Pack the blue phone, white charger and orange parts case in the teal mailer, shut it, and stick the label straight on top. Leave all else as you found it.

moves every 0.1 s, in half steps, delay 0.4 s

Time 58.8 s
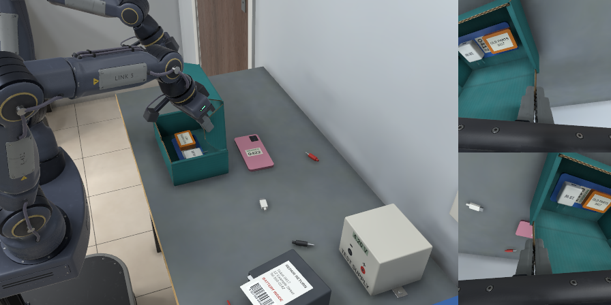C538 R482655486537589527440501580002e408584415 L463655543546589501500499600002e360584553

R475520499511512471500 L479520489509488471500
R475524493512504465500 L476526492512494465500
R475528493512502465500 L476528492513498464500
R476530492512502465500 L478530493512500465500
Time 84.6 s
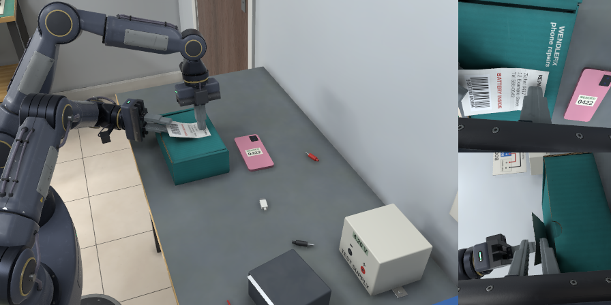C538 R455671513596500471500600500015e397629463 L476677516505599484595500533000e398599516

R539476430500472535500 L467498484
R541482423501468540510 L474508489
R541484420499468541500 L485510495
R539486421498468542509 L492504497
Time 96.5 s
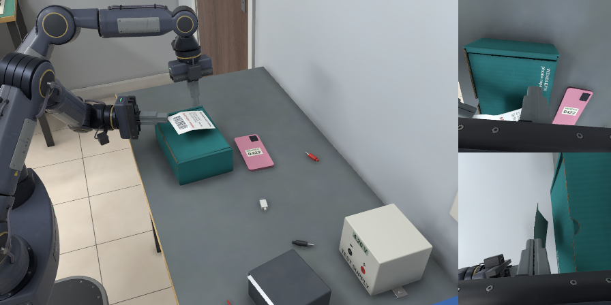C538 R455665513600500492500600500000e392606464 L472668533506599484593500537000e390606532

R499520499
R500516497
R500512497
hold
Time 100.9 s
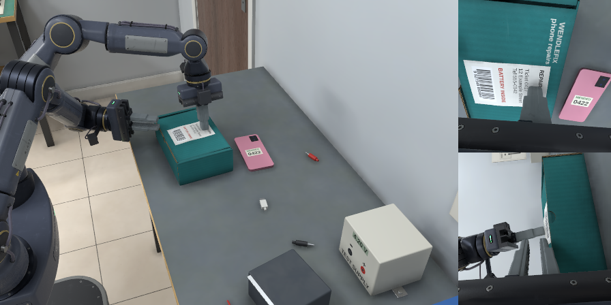C538 R446671515598499481500600500015e388615472 L478677516507598484593500537000e397610525

hold
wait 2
L490502495
L482494492
L470492487
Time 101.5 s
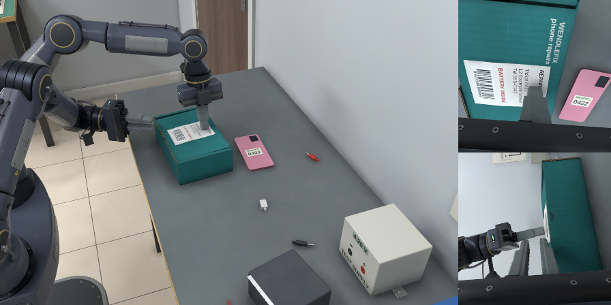C538 R444671515598500481500600500015e387614472 L478677516507598484593500537000e397610525

L464490484
L467498484
L474508486
L483510491
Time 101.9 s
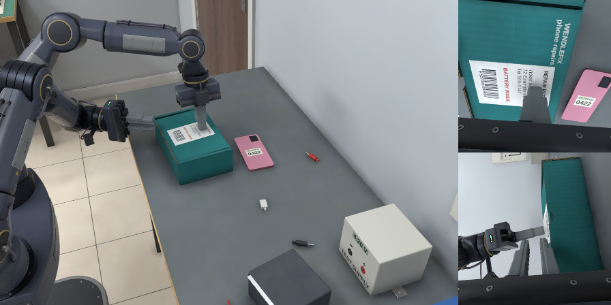C538 R444671515598500481500600500015e387614472 L476676515506598484593500537000e395608526

L490506495
L488498495
L479492492
R500498492500498503500 L472490487
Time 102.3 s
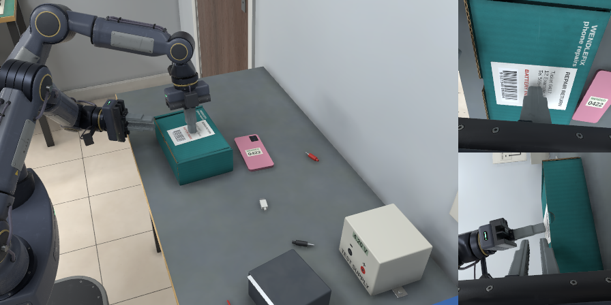C538 R444671515598500481500600500015e387614472 L470677512507598484593500537000e390603526

R502498482501494507500 L467492484
R509496462499488514500 L471502486
R517492444497482521508e533436429 L476510489
R521488427497474530500e544420396 L486512494
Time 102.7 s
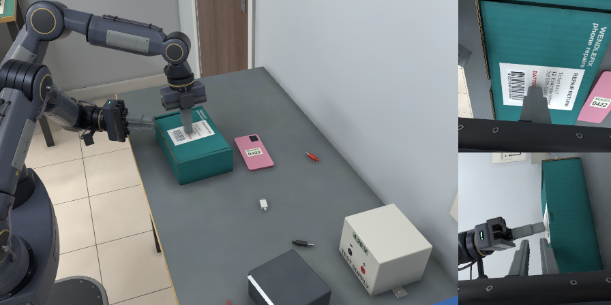C538 R444671515598500481500600499015e387614472 L467676511506598483593500537000e387601526

R524482419497470532520 L494508497
R526474415498468534500 L496508498
R527470419498466534505
R525466423498466531500
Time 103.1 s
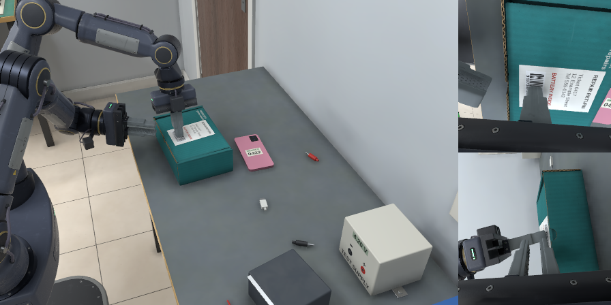C538 R447670506599512492487599498017e391605463 L461677509506598483593500537000e383598527

R525464426497468527500
R519468440497474521500
R512476457501482516500 L496508498
R507486478502490509500
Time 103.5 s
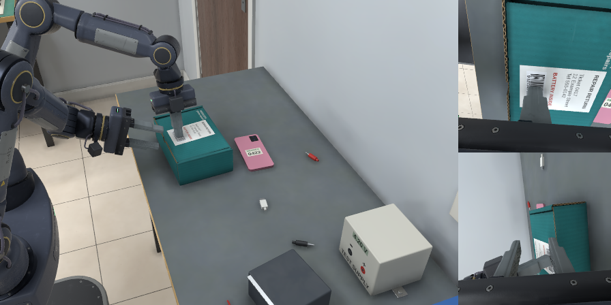C538 R453664488591537517464593489040e398587430 L461677509507598484593499537000e382597527

R502494493
hold
hold
hold
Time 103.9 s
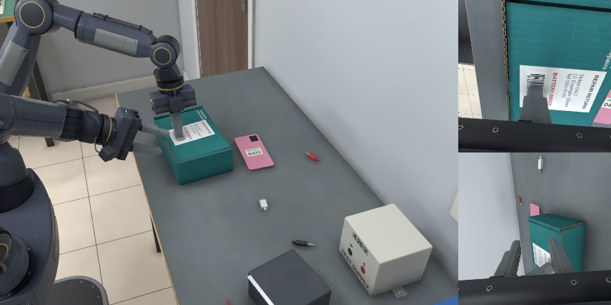C538 R457658476581549532454587482040e392582399 L461677509507598484593499537000e382597527

hold
R497498503
hold
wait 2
L494494500
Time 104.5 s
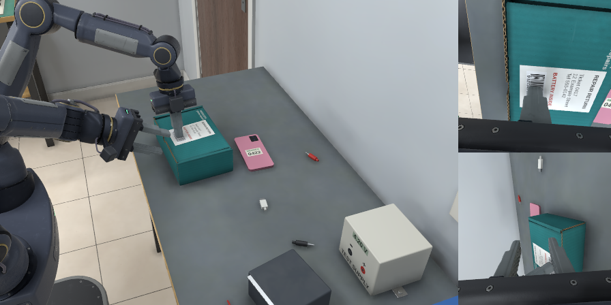C538 R457658476580550532454587482040e391582397 L461677509507598484593499537000e382597527

L491478502500498503510
L484458512500492500509
L472452525500488500521
L458454540500482500500
L449458551500476500535
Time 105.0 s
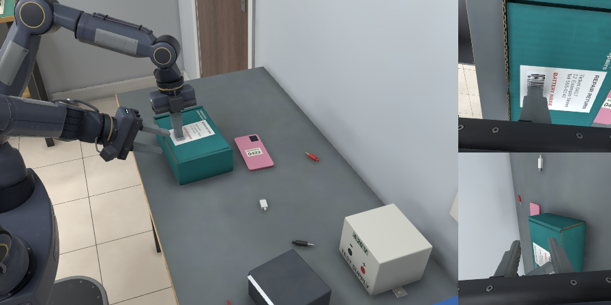C538 R457658476580550532454587482040e391582397 L461677509506598484593500537000e382597527

L445462555500474500500
L442462558500474500531
L439462558500474500500
L440462556500472500516
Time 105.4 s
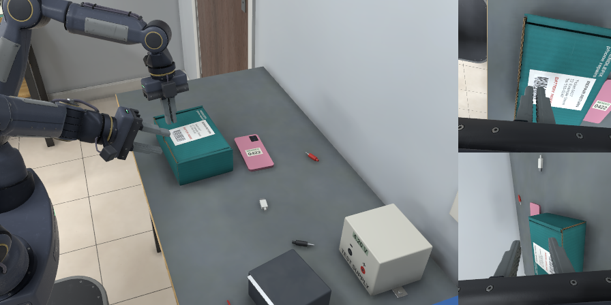C538 R457658476580550532454587482040e391582397 L455668515508598484589500546008e374593528

L443464557501474501500
L445466555501476501508
L455472543500480500500
R499500499 L466478531500484500500
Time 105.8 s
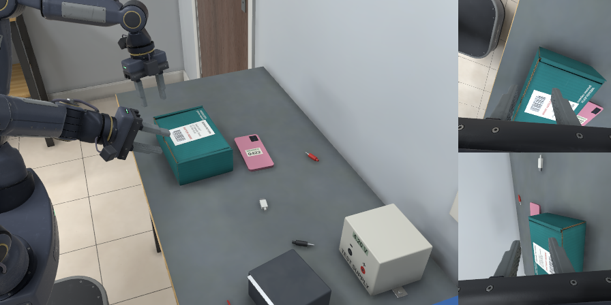C538 R457658476580550532454587482040e391582397 L442659528511598486578500563049e359587531

L479486519
hold
hold
hold
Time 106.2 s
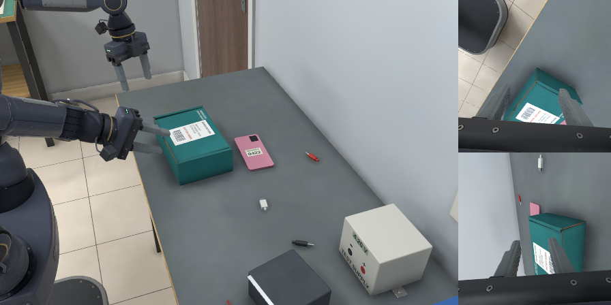C538 R457658476580550532454587482040e391582397 L431652539514598489565500576070e347585531

hold
hold
hold
hold
